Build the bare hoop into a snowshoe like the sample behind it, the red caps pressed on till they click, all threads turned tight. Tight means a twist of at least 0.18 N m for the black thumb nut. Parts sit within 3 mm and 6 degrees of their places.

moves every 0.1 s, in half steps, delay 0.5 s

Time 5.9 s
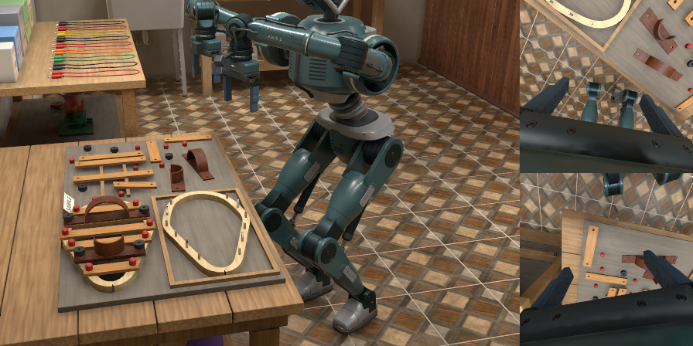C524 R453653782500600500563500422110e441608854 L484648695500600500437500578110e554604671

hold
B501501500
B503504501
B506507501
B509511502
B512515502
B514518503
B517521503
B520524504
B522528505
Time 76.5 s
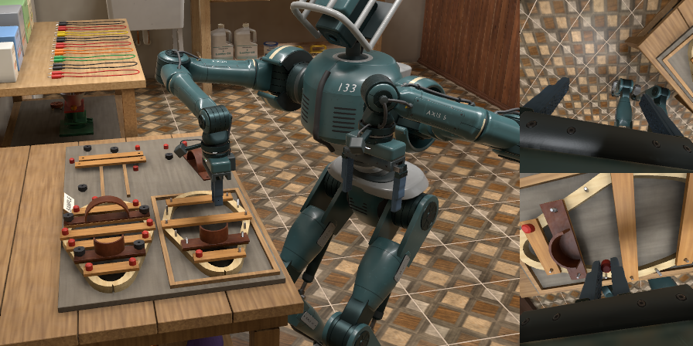C524 R474686618500600501470499595015e441619682 L554648550500600500430500571110e625617559

R505540479
R496524496
R497508500
hold
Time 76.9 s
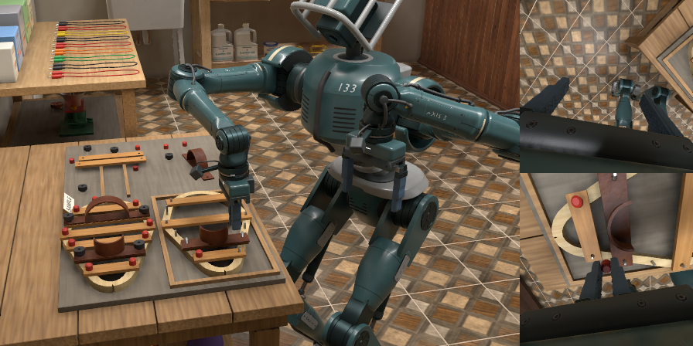C524 R484693596500600501470499595015e452624661 L554648550500600500430500571110e624617559

hold
hold
R499504501
R499506501
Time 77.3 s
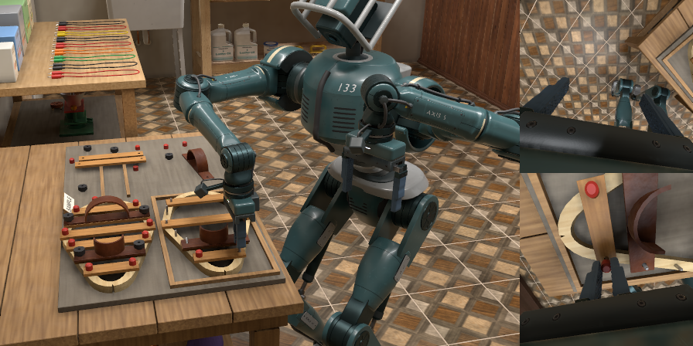C524 R485698593500600500470500595015e454627659 L554648550500600500430500571110e624617559

R499510501
R500514500
R500514500
R500512500
R499508499
R499504499
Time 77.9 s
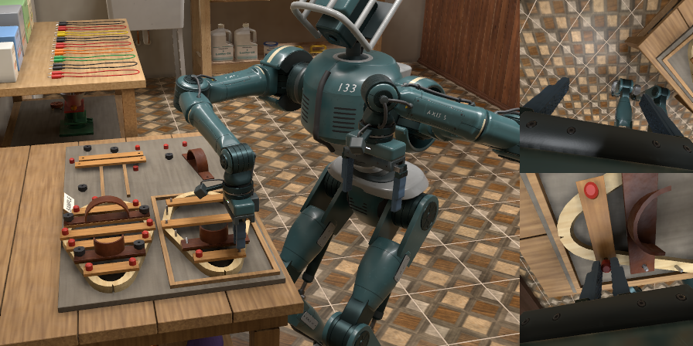C524 R485699594500600500470500595015e454628659 L554648550500600500430500571110e624617559

hold
hold
R500508500
R500516500
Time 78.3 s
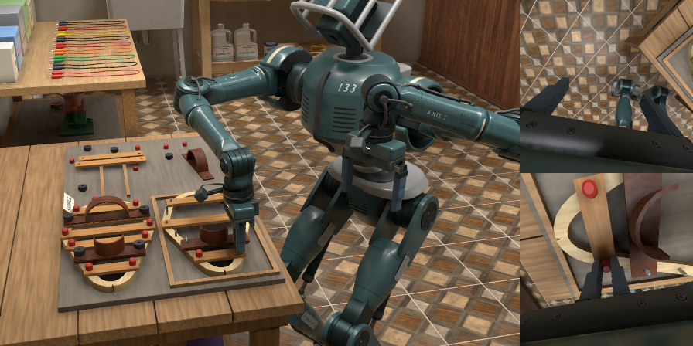C524 R485702594500600500470500595015e454629659 L554648550500600500430500571110e625617559

R500524500
R500528500
hold
R499522501
R499510501
R499498501
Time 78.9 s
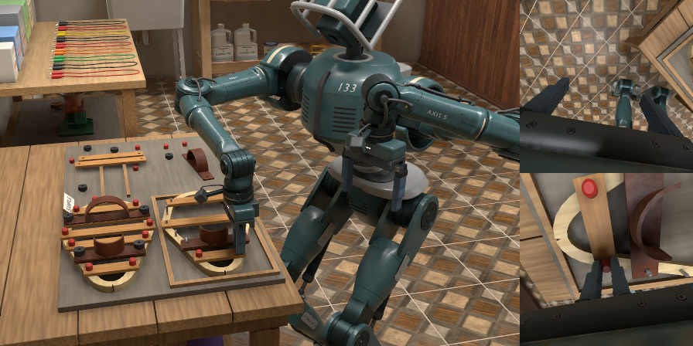C524 R485702594500600500470500595015e454630659 L554648550500600500430500571110e624617559

R499496499
R500496500
hold
R500496500
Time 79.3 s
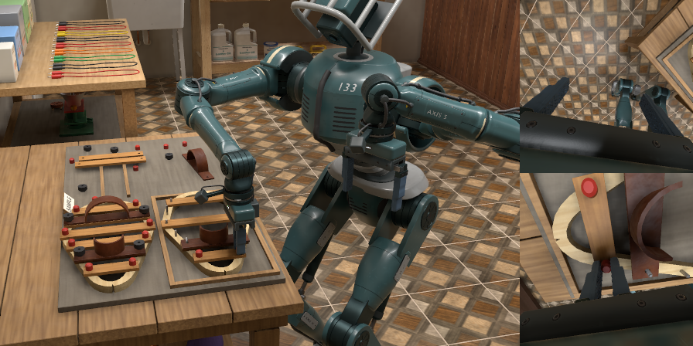C524 R485702594500600500470500595015e454630659 L554648550500600500430500571110e625617559

R500496500500500500510
R500496500500500500509
hold
R500502500
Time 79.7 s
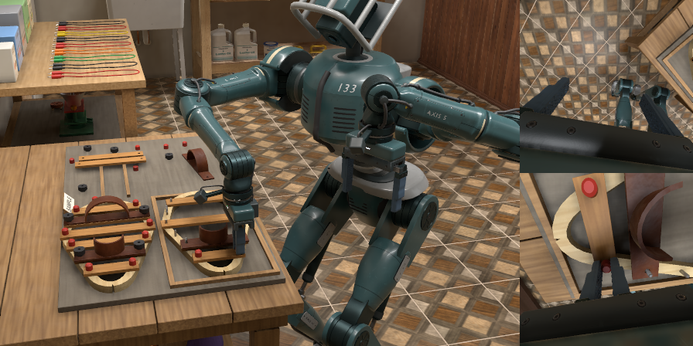C524 R485702594500600500470500595015e454630659 L554648550500600500430500571110e624617559

R500498500
R500484500
R498464504500500500508
R491448529
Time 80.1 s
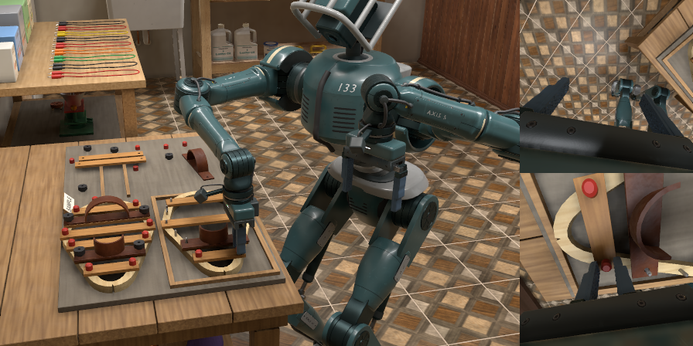C524 R485701594500600500470500595024e454629659 L554648550500600500430500571110e624617559

R483440559
R472454589
R464474613500500500500
R462490625e445480616
R460498627
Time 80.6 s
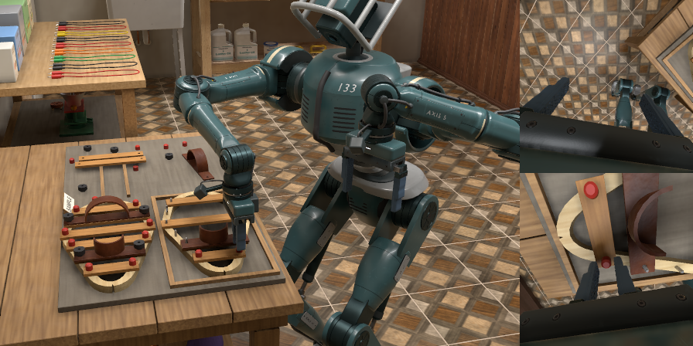C524 R484696595500600500470500595032e452625662 L554648550500600500430500571110e625617559

R460500627501500501500
R460502629
R462502628
R462502628
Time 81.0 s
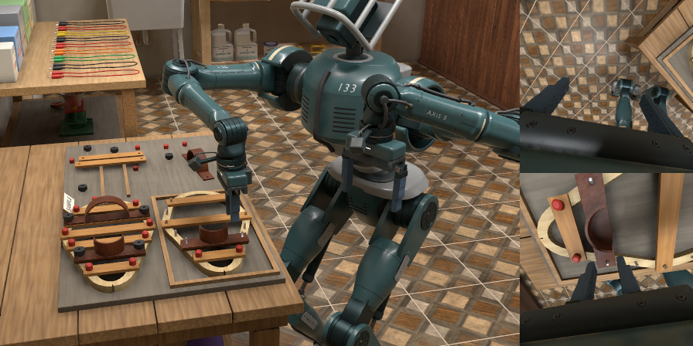C524 R479688615500600499470501595032e441619682 L554648550500600500430500571110e625617559

R460502629
R460502629
R460502629504500502500
R459500631
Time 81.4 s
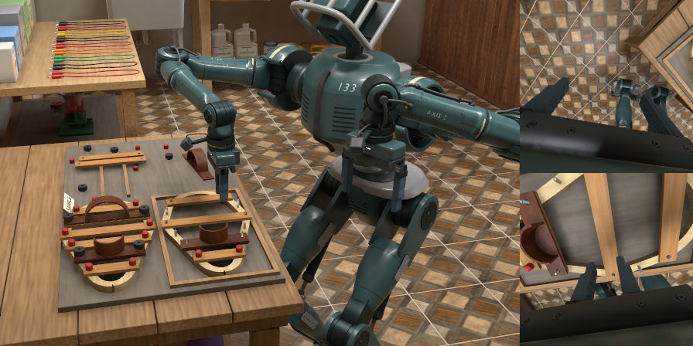C524 R471687643500600499470501595032e436620711 L554648550500600500430500571110e625617559

R459500631
R460500629e624552636
R461500631
R463502630
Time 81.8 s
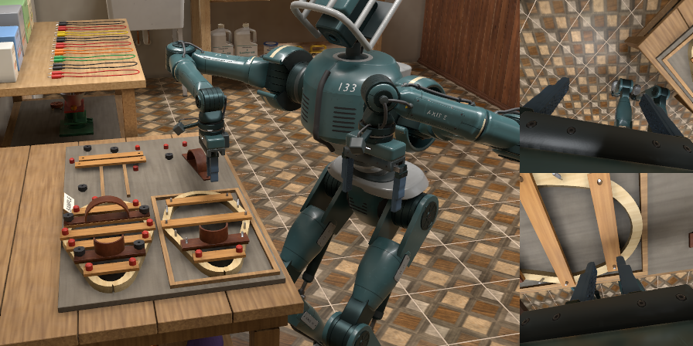C524 R464687670500600499470501595032e444626746 L554648550500600500430500571110e625617559

R460502632e631540563
R460500632e619532544
R460500632e604502533
R461500631e585484523
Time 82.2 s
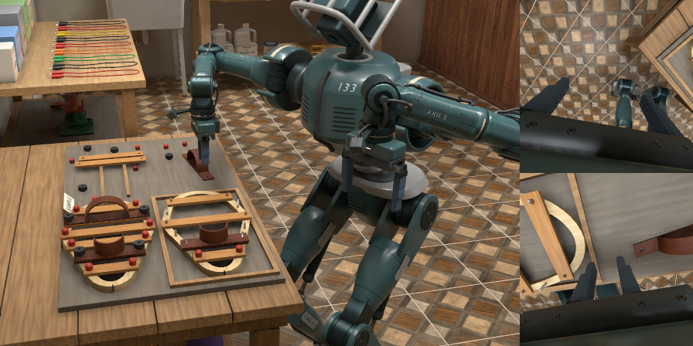C524 R456687697500600499470501595032e470636774 L554648550500600500430500571110e625617559

R460500632e566486514
R460500632e549496507
R459504631e534496505
R462514628e521498503
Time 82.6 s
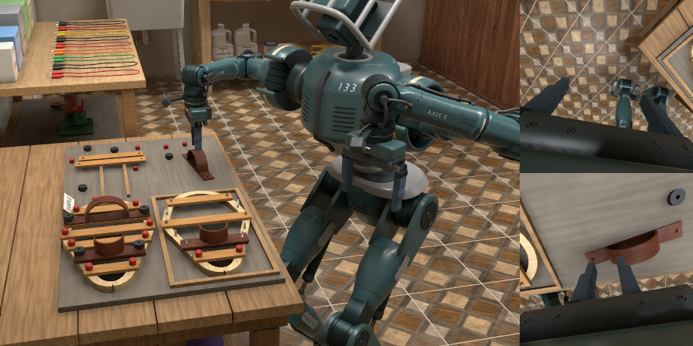C524 R449688725501600499470501595032e496642785 L554648550500600500430500571110e625617559

R467530613504498502500e508500500
R472544589e503502500
R483548559501500501500e499508499
R491542526e499510499
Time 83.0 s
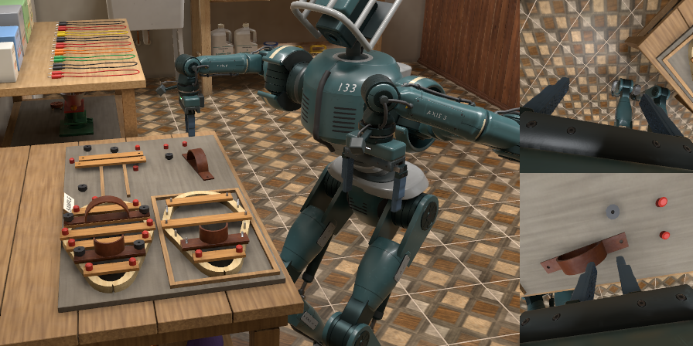C524 R441688752501600499470501595032e507640787 L554648550500600500430500571110e625617559

R497524508
hold
hold
R500510500
